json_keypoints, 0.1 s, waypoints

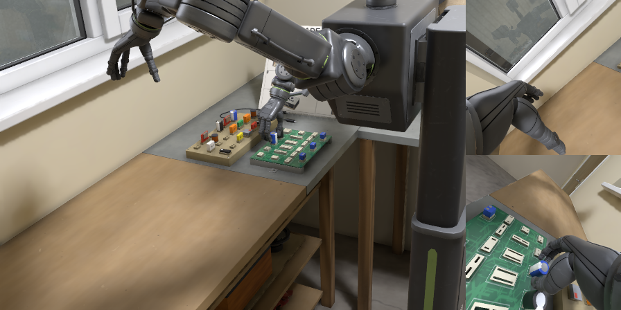R 458 -253 51, -1 -1 -100, 28 96 -1, 32, tips 12 17 104, 20 62 105, 5 62 105, -9 34 51, -18 34 46. L 502 266 416, 0 0 -100, -100 0 0, 81, tips 13 10 103, 18 -89 104, 3 -90 105, -11 -90 102, -24 -88 86. Base. Camera -308 1170 796, 49 -75 -44, -86 -51 -9
{"right": {"points": [459.8, -252.5, 171.0, 451.2, -278.0, 51.2, 465.7, -228.3, 50.7], "thumb": [12.4, 17.5, 103.8], "index": [20.2, 61.7, 104.9], "middle": [4.8, 61.8, 104.5], "ring": [-8.5, 34.3, 50.9], "little": [-18.2, 33.6, 46.2]}, "left": {"points": [502.6, 266.6, 536.2, 452.1, 266.4, 416.2, 552.7, 266.5, 416.1], "thumb": [12.6, 10.3, 103.3], "index": [17.7, -89.0, 104.3], "middle": [3.4, -89.5, 105.2], "ring": [-10.6, -90.1, 102.1], "little": [-23.7, -87.9, 85.7]}, "base": [0.0, 0.0, 0.000]}

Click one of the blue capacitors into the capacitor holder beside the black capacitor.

{"right": {"points": [461.7, -253.2, 185.5, 452.8, -279.2, 65.8, 467.7, -228.3, 65.3], "thumb": [12.3, 15.4, 103.9], "index": [20.2, 62.0, 104.9], "middle": [4.8, 61.6, 105.3], "ring": [-8.7, 32.8, 53.3], "little": [-17.4, 33.4, 49.2]}, "left": {"points": [502.5, 266.5, 536.1, 452.1, 266.3, 416.1, 552.7, 266.4, 416.0]}, "base": [0.1, 0.4, 0.000]}
